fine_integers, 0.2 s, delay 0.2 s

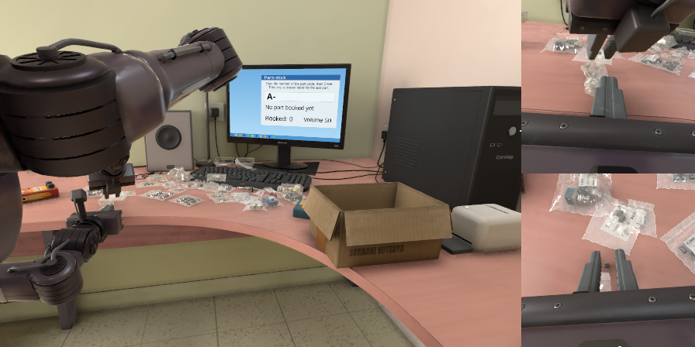R 613 -33 33, 63 31 -71, 44 -90 0, 17. L 538 -52 12, 100 6 -3, 6 -100 1, 0. Camera -236 -384 321, 96 -10 -26, -10 -99 1
61269,-3313,3350,-26881,-6228,-11008,1705,53789,-5180,1238,-22281,-795,-21555,0

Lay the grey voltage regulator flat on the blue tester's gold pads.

61496,-3017,2185,-27168,-6640,-10062,1405,53782,-5148,1059,-22348,-805,-21495,0
